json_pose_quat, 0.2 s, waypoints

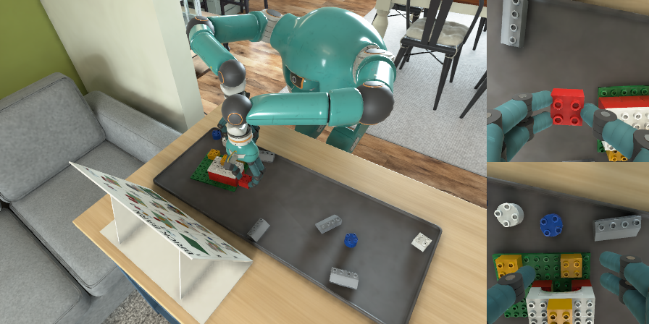R 500 58 98, 1 0 -100, -48 88 0, 63, tips 0 -41 145, 12 39 147, -12 40 147. L 592 200 101, 1 2 -100, 36 -93 -1, 25, tips 0 20 144, 12 -22 146, -12 -22 146. Base. Camera 921 679 775, -39 -57 -72, -77 63 -8
{"right": {"position": [0.500, 0.058, 0.098], "rotation": [0.006, -0.247, 0.969, 0.000], "gripper": 0.063, "thumb": [0.000, -0.041, 0.145], "index": [0.012, 0.039, 0.147], "middle": [-0.012, 0.040, 0.147]}, "left": {"position": [0.592, 0.200, 0.101], "rotation": [0.008, -0.983, -0.183, -0.005], "gripper": 0.025, "thumb": [0.000, 0.020, 0.144], "index": [0.012, -0.022, 0.146], "middle": [-0.012, -0.022, 0.146]}, "base": [0.000, 0.000, 0.000]}

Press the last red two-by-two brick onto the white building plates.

{"right": {"position": [0.461, 0.045, 0.087], "rotation": [0.001, -0.264, 0.965, -0.001], "gripper": 0.071, "thumb": [0.000, -0.045, 0.145], "index": [0.012, 0.043, 0.147], "middle": [-0.012, 0.044, 0.146]}, "left": {"position": [0.596, 0.144, 0.115], "rotation": [0.008, -0.977, -0.213, -0.005], "gripper": 0.010, "thumb": [0.000, -0.010, 0.129], "index": [0.012, 0.003, 0.136], "middle": [-0.012, 0.005, 0.136]}}
